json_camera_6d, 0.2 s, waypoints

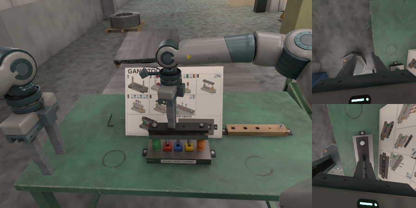R 59 69 755, 8 84 54, 32 -53 78, 8. L -265 144 543, 6 84 54, 9 -54 83, 57. Base. Camera 1485, -7 -84 -54
{"right": {"position": [0.059, 0.069, 0.755], "rotation": [-0.943, -0.112, 0.312, 0.322, -0.532, 0.783], "gripper": 0.008}, "left": {"position": [-0.265, 0.144, 0.543], "rotation": [-0.994, 0.003, 0.112, 0.092, -0.543, 0.834], "gripper": 0.057}, "base": [0.000, 0.000, 0.000]}

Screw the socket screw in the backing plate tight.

{"right": {"position": [0.056, 0.068, 0.757], "rotation": [-0.568, -0.415, 0.711, 0.821, -0.355, 0.448], "gripper": 0.000}, "left": {"position": [-0.265, 0.144, 0.544], "rotation": [-0.994, 0.002, 0.111, 0.092, -0.543, 0.835], "gripper": 0.057}, "base": [0.000, 0.000, 0.000]}
